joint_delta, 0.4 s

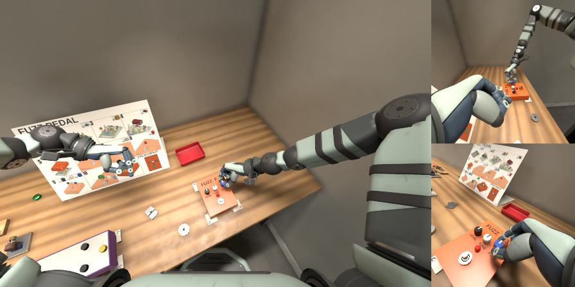R joints 118 25 22 119 -17 0 -39, 395 -28 73, -37 42 -83, 77 64 -3, 6, tips 13 26 104, 13 52 105, 5 38 53, -8 36 47. L joints 154 40 -23 112 -47 -57 -32, 350 241 230, -55 -51 -66, -67 75 -2, 0, tips 18 -37 67, 15 -40 104, 5 -36 62, -9 -34 56. Torso joints 738. Base. Head 0 52. Camera 130 1 645, 62 0 -78, 0 -100 0

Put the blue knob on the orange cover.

R486497500493496505493494t501511497i501489497m500500501r500500500 Lt500500500i500500500m500500500r500500501 B500500500 E500500
